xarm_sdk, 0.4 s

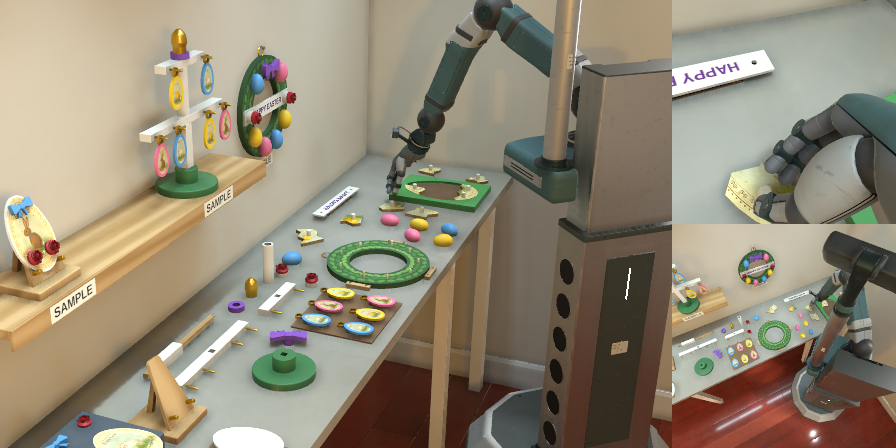R 496 332 57, -26 38 -89, 94 -11 -32, 18, tips 15 30 125, 24 63 125, 7 63 126. Base. Camera -1917 1357 1046, 87 -31 -39, -33 -94 1
arm.set_servo_cartesian([495.7, 332.1, 57.1, -159.9, -19.1, 76.5])
arm.set_gripper_position(159)
arm.move_thumb(15.2, 30.3, 124.8)
arm.move_index(23.9, 63.2, 125.3)
arm.move_middle(6.7, 63.3, 125.6)
base.move(0.0, 0.0, 0.0)

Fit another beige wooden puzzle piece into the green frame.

arm.set_servo_cartesian([493.9, 334.4, 56.6, -177.4, -9.9, 111.1])
arm.move_thumb(15.4, 30.3, 124.9)
arm.move_middle(6.7, 63.2, 125.1)
